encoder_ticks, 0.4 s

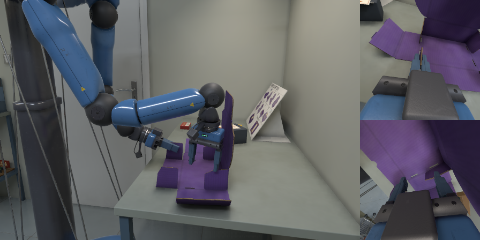R joints -6 19 85 8 -108 -65, 529 -137 89, -8 12 -99, 95 -29 -11, 72. L joints -50 -23 99 -72 -51 90, 407 81 55, 92 5 -38, 5 -100 0, 6. Torso joints 756. Base. Camera 544 -873 412, -12 96 -24, 99 12 0
1977,2266,3010,2137,823,1314,72,1478,1783,3179,1226,1469,3068,6,756,0,0,2048

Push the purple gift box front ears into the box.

1979,2272,2995,2138,824,1314,72,1648,1851,3305,1713,1355,2565,0,756,0,0,2048
